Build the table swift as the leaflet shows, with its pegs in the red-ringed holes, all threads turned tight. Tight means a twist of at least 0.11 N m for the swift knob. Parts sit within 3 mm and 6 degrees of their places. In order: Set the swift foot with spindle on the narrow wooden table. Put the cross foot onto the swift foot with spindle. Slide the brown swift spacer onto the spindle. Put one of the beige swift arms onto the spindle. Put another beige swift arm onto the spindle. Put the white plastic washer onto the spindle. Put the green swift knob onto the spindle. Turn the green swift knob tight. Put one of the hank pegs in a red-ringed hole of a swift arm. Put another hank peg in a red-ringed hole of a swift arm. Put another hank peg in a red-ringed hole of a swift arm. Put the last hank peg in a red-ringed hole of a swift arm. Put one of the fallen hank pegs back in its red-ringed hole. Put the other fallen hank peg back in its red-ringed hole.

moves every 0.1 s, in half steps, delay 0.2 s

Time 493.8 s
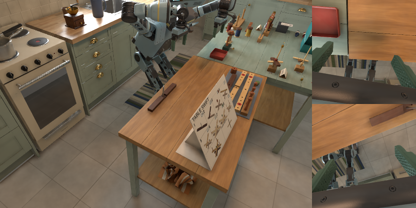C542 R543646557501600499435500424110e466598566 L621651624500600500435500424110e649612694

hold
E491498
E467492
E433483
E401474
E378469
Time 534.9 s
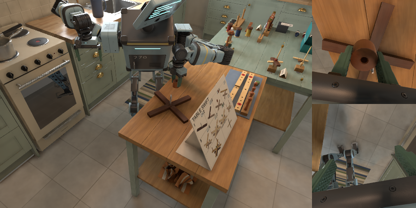C542 R412646510500600499400500495110e366598572 L534683506501600500557500418042e604645527

Le493500495
hold
hold
L504502475
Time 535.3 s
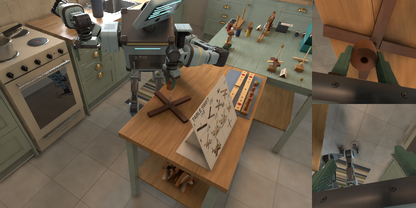C542 R412646510500600499400500495110e366598572 L529682502500600500557500418042e600644525

L508504452
L509508448
L508512458
L503518476
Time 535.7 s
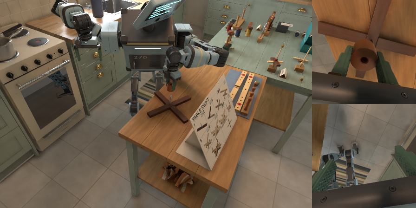C542 R412646510500600499400500495110e366598572 L530683496500600500557500418042e599645524

L500522492
L501524499
L501526501
L500528503
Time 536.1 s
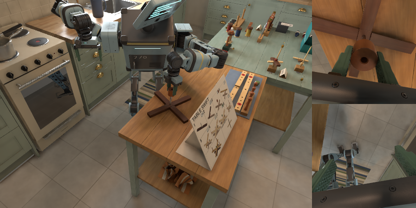C542 R412646510500600499400500495110e366598572 L530686491500600500557500418042e598647524

L500530500
L500542500
L500552500
L500552500
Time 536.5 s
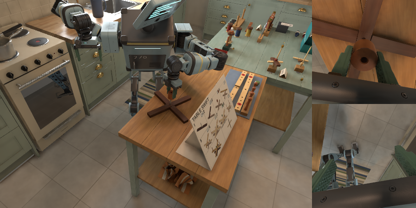C542 R412646510500600499400500495110e366598572 L530694491500600500557500418042e599651524

L501546501
L501536501
L500524500
L500512500
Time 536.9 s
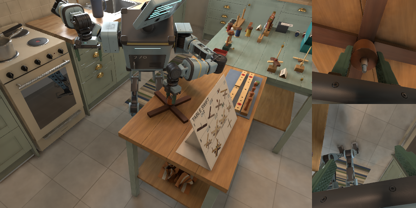C542 R412646510500600499400500495110e366598572 L530703491500600500557500418042e600656525

hold
hold
L500500500
hold
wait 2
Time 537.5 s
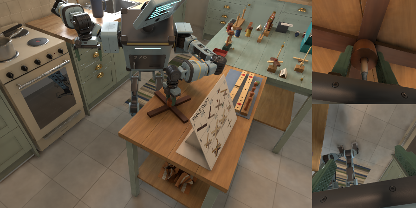C542 R412646510500600499400500495110e366598572 L530706491500600500557500418042e600657525

L500500500500500500516
hold
hold
hold
L500492500
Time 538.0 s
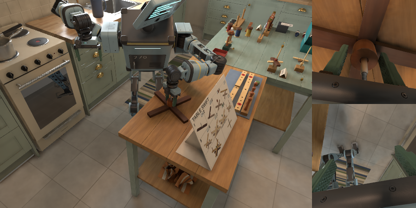C542 R412646510500600499400500495110e366598572 L530706491500600500557500418058e600657525

L504468502
L519456512500498500500
L554470532500494500500
L581488548500492500500
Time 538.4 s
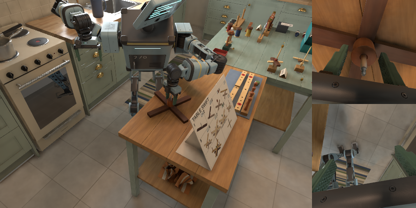C542 R412646510500600499400500495110e366598572 L532701492500600500558500418058e601655526

L592498554500490500500
L592500554500490500500
L592500554500492500500
L592500554501492499500
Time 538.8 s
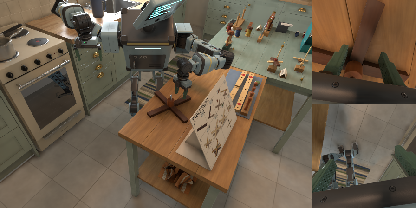C542 R412646510500600499400500495110e366598572 L548699502500600499563500422058e614654536

L592500554503492500500e562488601
L594500553501490501500e554486610
L594500550500490500500
L595502548500492497500
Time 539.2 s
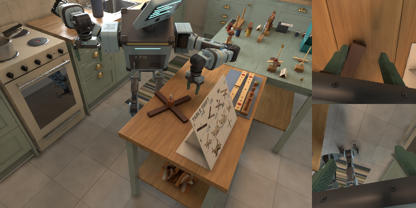C542 R412646510500600499400500495110e365598572 L571699515499600500568500427058e632653563

L597504547501492499500
L597504544501490499500
L599504543501490499500
L599504540500492500500e503490595
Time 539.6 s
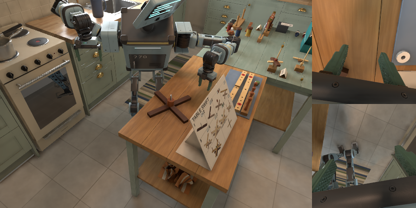C542 R412646510500600499400500495110e365597572 L592700525500600500573500432058e638650588

L600504539500492500500e496496588
L600504536500492500500
L602506534501490499500
L602508534501490499487
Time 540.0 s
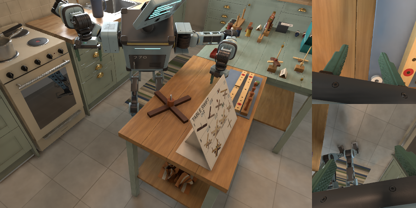C542 R412646510500600499400500495110e366598572 L614701534499600500577500436058e637648608

L602506532499492499500
L602506532499492499500e490498536
L600506533501490499500e493504525
L593506531501492499500
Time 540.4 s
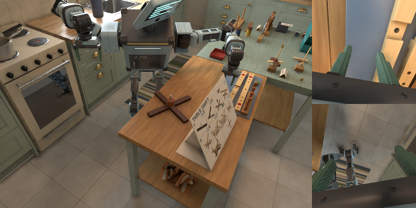C542 R412646510500600499400500495110e366598572 L637702541500600500581500442045e635646618

L574506525501494499500
L550504516501496499500
L522500507
hold
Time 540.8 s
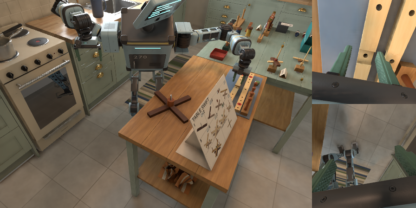C542 R412646510500600499400500495110e365597572 L652704546500600501584501446045e634646621

hold
L500500500
hold
L501516501
L501534501
